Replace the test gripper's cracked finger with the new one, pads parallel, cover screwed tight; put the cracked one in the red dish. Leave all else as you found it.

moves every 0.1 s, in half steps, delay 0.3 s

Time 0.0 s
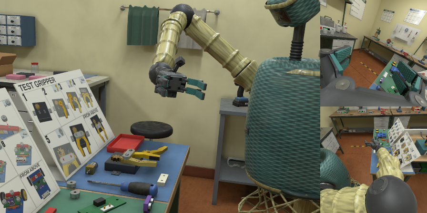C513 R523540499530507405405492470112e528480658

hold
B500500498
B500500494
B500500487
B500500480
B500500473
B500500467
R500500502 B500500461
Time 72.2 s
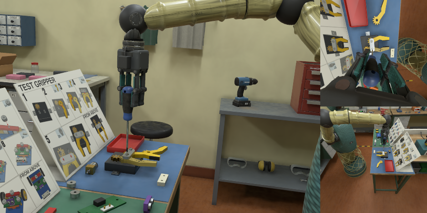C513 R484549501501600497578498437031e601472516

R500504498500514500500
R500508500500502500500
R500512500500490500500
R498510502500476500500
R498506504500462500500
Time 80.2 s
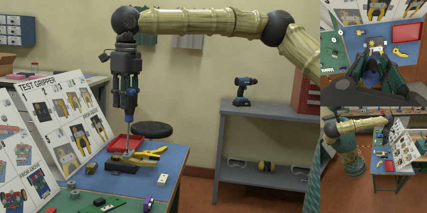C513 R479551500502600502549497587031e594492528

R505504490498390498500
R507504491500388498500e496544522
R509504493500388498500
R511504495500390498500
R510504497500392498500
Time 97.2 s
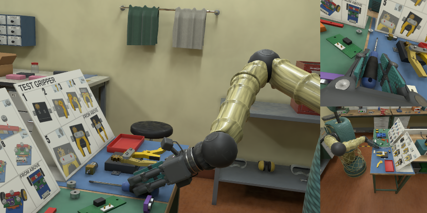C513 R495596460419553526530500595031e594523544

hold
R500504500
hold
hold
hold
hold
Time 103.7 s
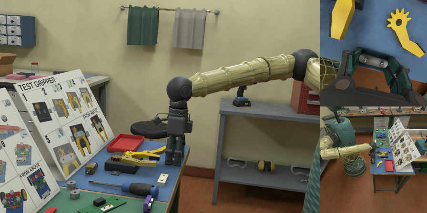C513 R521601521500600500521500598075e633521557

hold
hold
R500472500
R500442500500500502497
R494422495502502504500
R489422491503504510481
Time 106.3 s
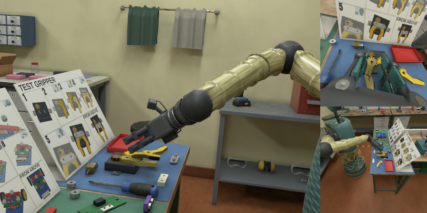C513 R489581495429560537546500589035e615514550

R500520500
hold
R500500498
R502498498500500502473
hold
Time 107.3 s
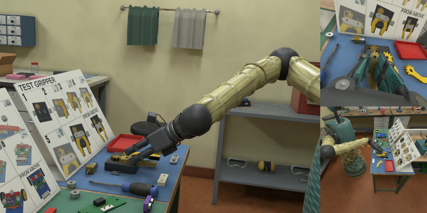C513 R489590494429560537546500589019e613520552

R498478500
R498464504500502500500
R496460516502508500500
R489472549502528500500
R483488581500548500500
R479498596500558500500
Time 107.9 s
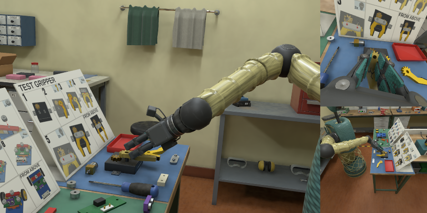C513 R488585495429560538547500588019e614517551

R481498601500562500500
R481498599502562500500
R481500599502562500500
R479502598502562500500
R481500599500562500500
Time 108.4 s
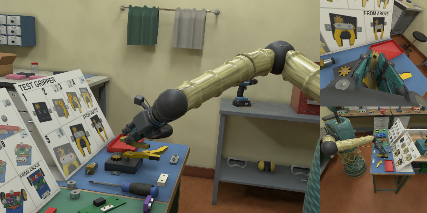C513 R484582515450560562578501562019e606515547

R481498597502560502500
R482502591502556502500
R487520563502540500500
R494532534502522500500
R498524514502510500500
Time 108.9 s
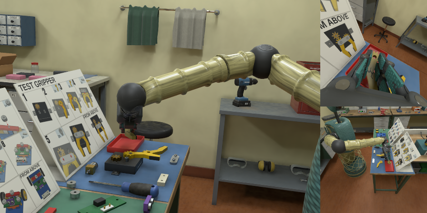C513 R479582545495560580600501505019e591518541

R500508504
hold
hold
R500500500
hold
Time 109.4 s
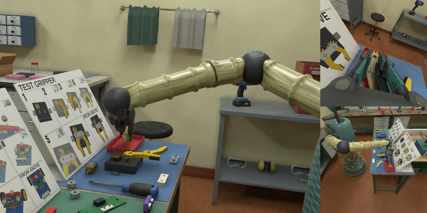C513 R477587552508560580599501489019e584524538

R500502500
R504514502500498500500
R507528507500496500500
R505536507
R502534502
R498528498
R498518498
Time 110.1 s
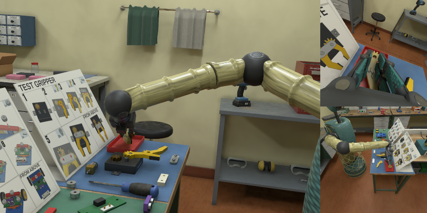C513 R478589552507560580600501490019e585525539

R500510498
hold
hold
R500504500498500500510
hold
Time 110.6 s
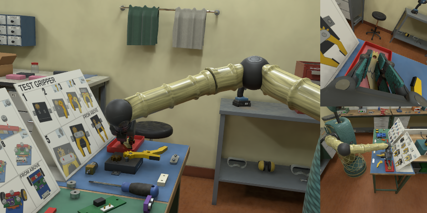C513 R478596553507560580600501491019e584528540

R500502500
hold
hold
hold
R502474498
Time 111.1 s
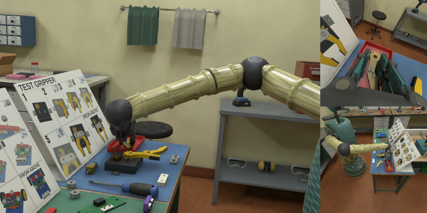C513 R478596553507560580600501491029e584529540

R502450498500498498500
R509438495492488495500e529468509
R515446492483476490505e550470522
R523466492470458481500e573480536
R528484487457438471505
R530498485449428468500
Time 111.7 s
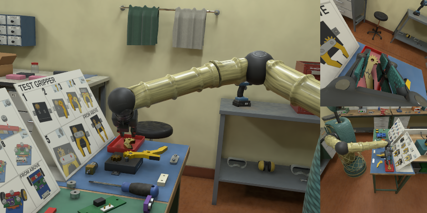C513 R479588552505562579600499495029e587524540

R530502485447428468504
R528504485447426466500e557534532
R528504485447426466503e539542526
R534504486451424467500e528544521
R536502484459418471500
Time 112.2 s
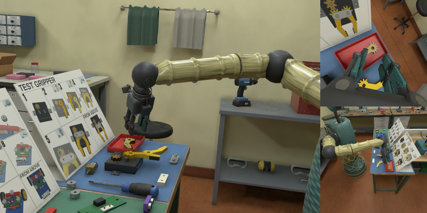C513 R486584549488587547585484551041e608523551

R534502482472412477500
R536500482484406484500
R536500482493400491500e521518510
R536502484496400496500e523518511
R534504484498404498500e527518511
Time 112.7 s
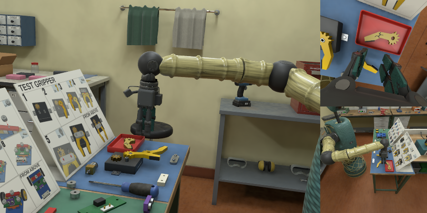C513 R496584544498600503513497599044e615532556

R534504486500408498500e527516511
R528512487500426498500
R517524492500450500500
R509524495500474500500
R504512496500490498500
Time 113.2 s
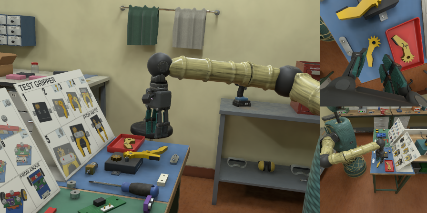C513 R505584539500600500431500572044e622536559

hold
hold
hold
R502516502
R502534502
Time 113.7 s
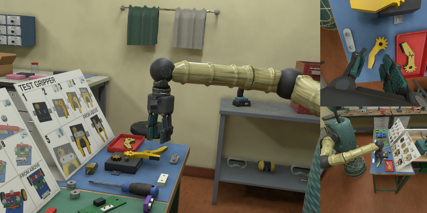C513 R507588538500600500419500559044e624539560

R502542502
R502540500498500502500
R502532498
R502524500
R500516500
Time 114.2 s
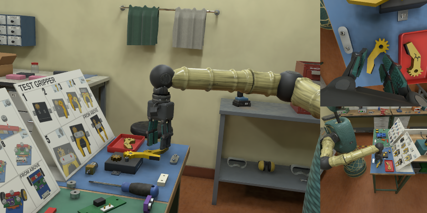C513 R507595539500600500419500559044e625541560

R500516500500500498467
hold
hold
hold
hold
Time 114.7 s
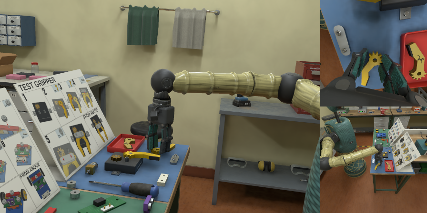C513 R507598539499600501419499559037e625543561

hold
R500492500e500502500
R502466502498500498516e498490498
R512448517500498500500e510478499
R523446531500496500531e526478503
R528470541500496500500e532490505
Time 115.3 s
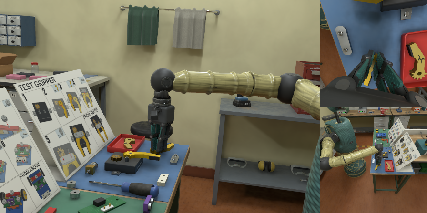C513 R508596539500600500419500559011e625543560

R526492541500496500500e530498505
R518500524e520502504
R507498507
hold
hold
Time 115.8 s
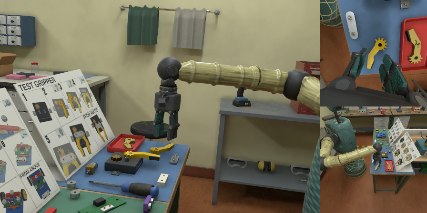C513 R514588548500600500418500557045e632540561

R502500502
hold
R498500498
hold
R500510498
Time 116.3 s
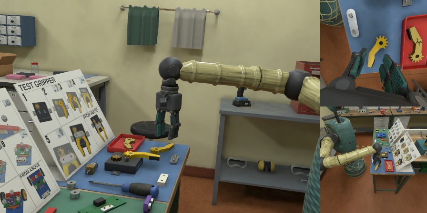C513 R514588548500600500418500557045e633540562

R502526498500502498500
R502538498500504498500
R500542498502504500500
R500536498
R500530498500502500500
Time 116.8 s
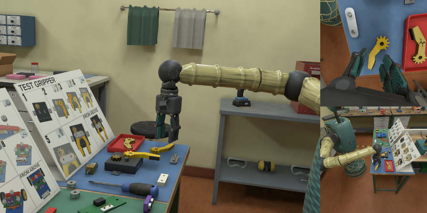C513 R514592548500600500418501557044e633541562

R500520500
hold
hold
R500500498500500500467
hold
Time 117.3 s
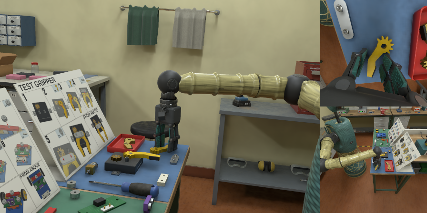C513 R514600548501600500419500559045e633544562

R500500500
hold
hold
hold
R498472498e502496500
R497444492
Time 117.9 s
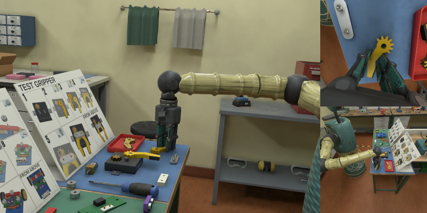C513 R515600548501600500419500559027e633544562

R489428471500510500500
R478430445500524500500
R466452420500540500500
R460480405500554500500
R457498399500562500500e436482479
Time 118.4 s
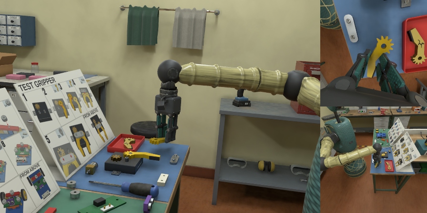C513 R513588544500600500423500564027e631540561

R457500399500564500500e438488479
R457498397498564502500
R457498397498564502500
R459504399500562502500
R462508407500558502500
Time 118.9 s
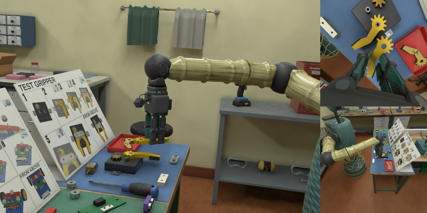C513 R502584518501600501466500594027e616533556

R471516432498542500500
R484524462498526500500e471512489
R494522485
R499510494500504502500
R498500496500502500500
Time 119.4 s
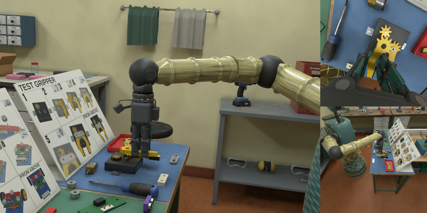C513 R493586496501600500512500599027e600528548

hold
hold
hold
hold
hold
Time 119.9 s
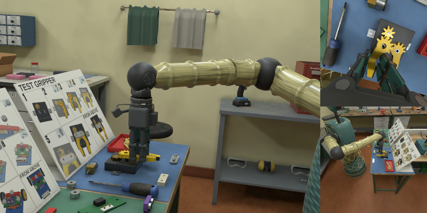C513 R492589494501600500518500598027e598530548

R504502500500502500500
R506502501502504498500
R504502500
hold
R500500500
hold
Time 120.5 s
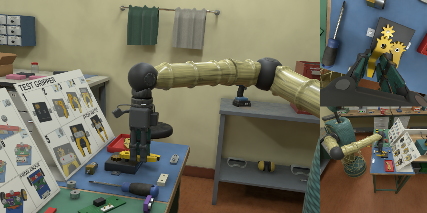C513 R493589494501600500519500598027e598529548

hold
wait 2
R500502500
R500504500
R500508500
R500508500
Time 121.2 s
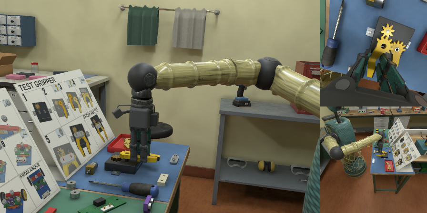C513 R493589494502600501519499598027e598529548

R500508500
R500504500500500500500
hold
hold
R500504500
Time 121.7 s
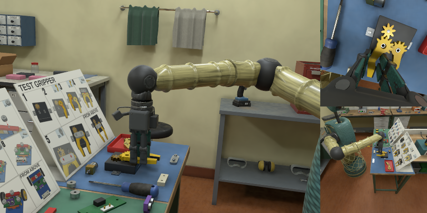C513 R493591494501600500519499598027e598530548

R500508500
R500510500
R500508500
R500506500
hold
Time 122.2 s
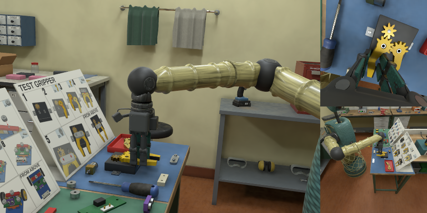C513 R493592494501600500519499598027e598531548

hold
R500504500500500500511
hold
hold
hold
hold
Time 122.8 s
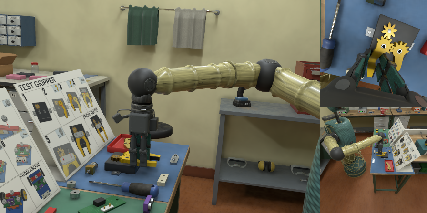C513 R493593494501600500519500598030e598531549

hold
R502474500
R509450507500500500523
R535456534500502500500
R562478561500502500540e573500532
R576494577500502502528
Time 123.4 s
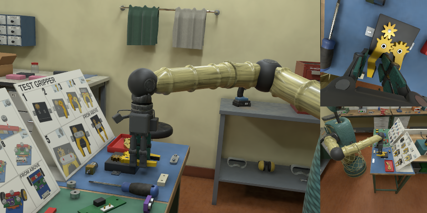C513 R493593494501600500519500598038e598530548

R576502575500502502512
R573510568500502500500
R566520563e578520525
R553526552e562522519
R540524539e547518513
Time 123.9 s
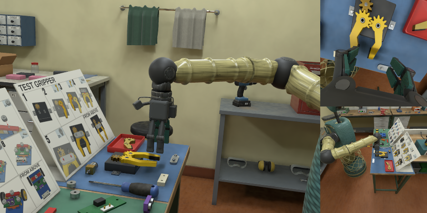C513 R508586509499600500521500598089e618529556

R522512520
hold
R500500500
hold
hold
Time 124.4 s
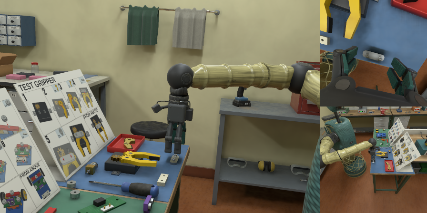C513 R521591521500600500521500598089e634533561

hold
R498514498
R498530498498500500500
R500538498
R500534498
R500528498
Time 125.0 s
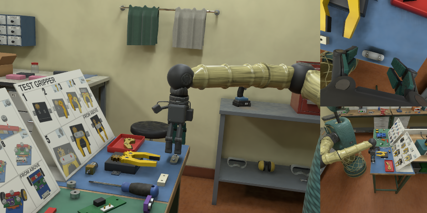C513 R521592521500600500521500598089e634533561

R500522500
R500512500
hold
hold
R500500500500500500476
